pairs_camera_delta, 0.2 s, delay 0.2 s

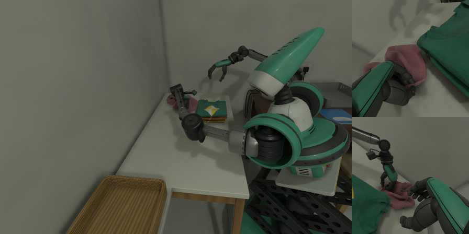R 259 -251 1127, -21 83 51, -96 -27 4, 51, tips 15 14 124, 21 80 126, 4 80 125, -13 80 122, -28 83 109. L 69 -49 1195, 10 85 51, -30 52 -80, 3, tips 17 -44 121, 21 -62 125, 4 -64 124, -13 -60 122, -27 -62 110. Base. Camera 553, -9 -87 -48

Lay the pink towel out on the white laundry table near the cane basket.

R: position x=+0 y=+0 z=+0 grip=+1 thumb thumb_x=+0 thumb_y=+0 thumb_z=+0 index index_x=+0 index_y=+0 index_z=+0 middle middle_x=+0 middle_y=+0 middle_z=+0 ring ring_x=+0 ring_y=+0 ring_z=+0 little little_x=+0 little_y=+0 little_z=+0 | L: position x=-2 y=-7 z=-1 rotation rx=-0.1 ry=+0.0 rz=+0.0 grip=-3 thumb thumb_x=+1 thumb_y=-16 thumb_z=-7 index index_x=+0 index_y=+12 index_z=-4 middle middle_x=+0 middle_y=+5 middle_z=-1 ring ring_x=+0 ring_y=+1 ring_z=+0 little little_x=+0 little_y=+1 little_z=+0 | base forward=+0 left=+0 turn_left=+0.0
